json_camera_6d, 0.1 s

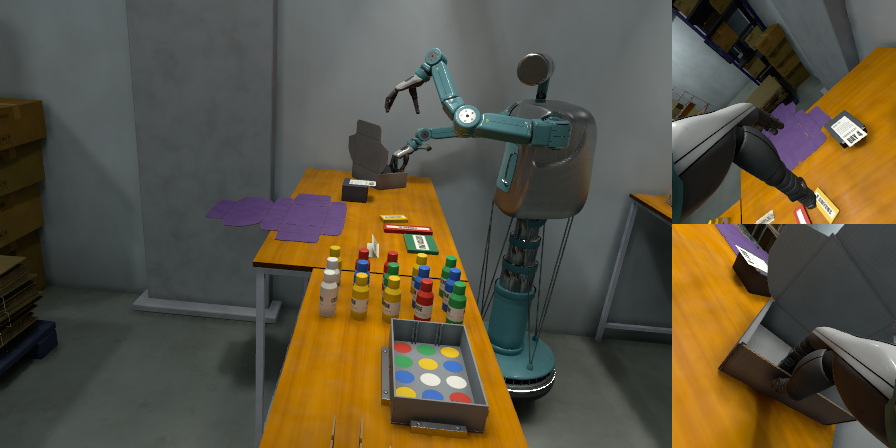R 306 -257 2505, -16 94 31, -94 -5 -35, 2, tips 13 35 124, 19 52 125, 5 54 125. L 262 -447 1982, -6 94 34, 99 8 -6, 96, tips 15 12 123, 21 -106 124, 4 -106 125. Base. Camera 658, 6 -94 -34
{"right": {"position": [0.306, -0.257, 2.505], "rotation": [0.311, 0.345, -0.885, -0.937, -0.046, -0.347], "gripper": 0.002, "thumb": [0.013, 0.035, 0.124], "index": [0.019, 0.052, 0.125], "middle": [0.005, 0.054, 0.125]}, "left": {"position": [0.262, -0.447, 1.982], "rotation": [0.087, -0.337, 0.938, 0.994, 0.085, -0.062], "gripper": 0.096, "thumb": [0.015, 0.012, 0.123], "index": [0.021, -0.106, 0.124], "middle": [0.004, -0.106, 0.125]}, "base": [0.000, 0.000, 0.000]}

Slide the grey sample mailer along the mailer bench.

{"right": {"position": [0.306, -0.257, 2.505], "rotation": [0.311, 0.345, -0.886, -0.937, -0.046, -0.346], "gripper": 0.012, "thumb": [0.013, 0.030, 0.124], "index": [0.018, 0.058, 0.125], "middle": [0.005, 0.061, 0.125]}, "left": {"position": [0.262, -0.447, 1.982], "rotation": [0.087, -0.337, 0.938, 0.995, 0.085, -0.061], "gripper": 0.096, "thumb": [0.015, 0.012, 0.123], "index": [0.021, -0.106, 0.124], "middle": [0.004, -0.106, 0.125]}, "base": [0.000, 0.000, 0.000]}
